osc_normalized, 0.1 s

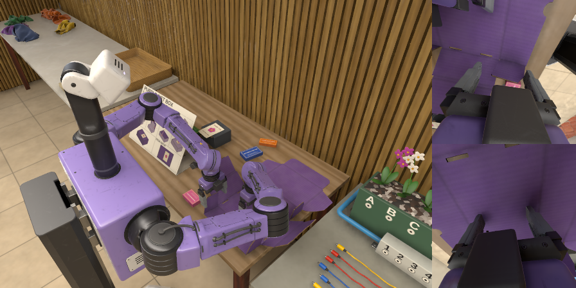R 522 -65 15, 0 0 -100, 100 6 0, 94. L 410 41 74, 7 1 -100, -100 -7 -7, 94. Base. Camera -69 -674 1043, 45 64 -63, 80 -59 -3

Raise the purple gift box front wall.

[0.000, 0.000, 0.000, 0.000, 0.000, 0.000, -0.99, 0.060, 0.004, 0.032, 0.000, 0.000, 0.000, -1.00, 0.000, 0.000, 0.000]
